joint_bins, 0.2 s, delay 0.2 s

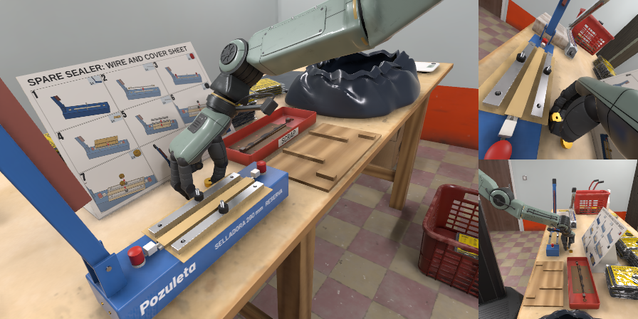R joints -68 41 31 39 -62 -84, 202 633 19, 0 0 -100, -72 69 0, 15, tips 20 37 148, 30 72 150, 7 71 149, -14 48 74. Torso joints 759. Base. Camera -239 406 352, 83 28 -48, 27 -96 -9

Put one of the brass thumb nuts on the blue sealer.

128 119 158 122 111 142 2 128 128 128 128 128 128 128 128 128 128 128 127 128 128 128 128
